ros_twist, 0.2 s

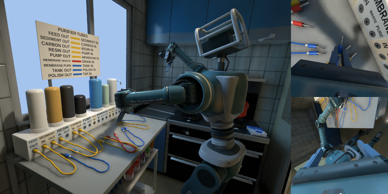R 451 -70 437, -32 65 -69, 35 -60 -72, 110. L 550 282 39, 11 40 -91, 96 -28 0, 12. Base. Camera -293 778 431, 74 -64 -22, -65 -76 4

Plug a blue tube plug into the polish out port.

right_twist: {linear: {x: 0.000, y: 0.000, z: 0.000}, angular: {x: 0.00, y: 0.00, z: 0.00}}
right_gripper: {position: 0.110}
left_twist: {linear: {x: 0.053, y: -0.052, z: 0.008}, angular: {x: 0.08, y: -0.02, z: -0.73}}
left_gripper: {position: 0.000}
cmd_vel: {linear: {x: 0.000, y: 0.000}, angular: {z: 0.00}}
